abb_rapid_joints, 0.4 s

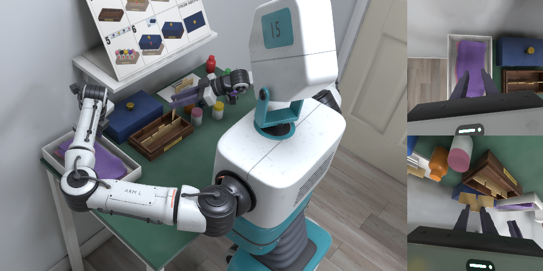R joints 42 64 -55 121 -135 37 29, 550 -177 132, 71 46 -53, -54 84 0, 30. L joints 87 34 -83 85 78 -79 -122, 602 150 141, 30 -12 -95, 10 -98 15, 37. Torso joints 327. Base. Camera -263 754 1194, 41 -58 -70, -76 -64 8
T_ROB_R: MoveAbsJ [42.3,64.3,-54.9,120.6,-134.9,37.4,28.7], vmax, fine, tool0;
T_ROB_R: g_MoveTo 30.1;
T_ROB_L: MoveAbsJ [86.8,33.9,-82.7,84.5,77.5,-78.8,-122.1], vmax, fine, tool0;
T_ROB_L: g_MoveTo 37.0;
Set_torso [327.4];
Set_base [0.0,0.0,0.0];

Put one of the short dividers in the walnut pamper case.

T_ROB_R: MoveAbsJ [48.0,58.2,-60.2,115.6,-120.9,35.2,10.7], vmax, fine, tool0;
T_ROB_R: g_MoveTo 0.2;
